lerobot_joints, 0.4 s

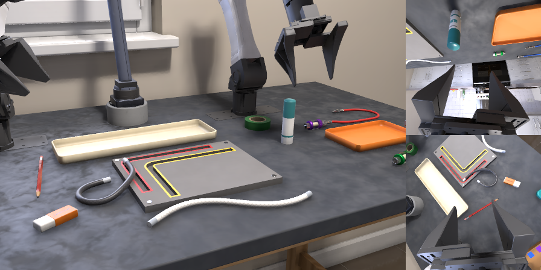R joints -19 -31 129 77 53 104, 259 -226 173, 26 54 -80, 86 -51 -6, 75. L joints 0 -29 126 46 87 -19, 317 305 146, 60 -5 -80, 29 94 16, 75. Camera 1018 -276 337, -85 40 -34, 43 90 1
{"right_j1.pos": -19.5, "right_j2.pos": -30.7, "right_j3.pos": 128.8, "right_j4.pos": 76.9, "right_j5.pos": 53.4, "right_j6.pos": 103.7, "right_grip.pos": 100, "left_j1.pos": 0.2, "left_j2.pos": -28.8, "left_j3.pos": 125.5, "left_j4.pos": 46.4, "left_j5.pos": 87.2, "left_j6.pos": -18.8, "left_grip.pos": 100}

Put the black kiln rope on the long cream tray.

{"right_j1.pos": -19.5, "right_j2.pos": -30.7, "right_j3.pos": 128.8, "right_j4.pos": 77.0, "right_j5.pos": 53.4, "right_j6.pos": 103.7, "right_grip.pos": 100, "left_j1.pos": 1.5, "left_j2.pos": -27.9, "left_j3.pos": 125.0, "left_j4.pos": 46.4, "left_j5.pos": 87.2, "left_j6.pos": -18.8, "left_grip.pos": 48}
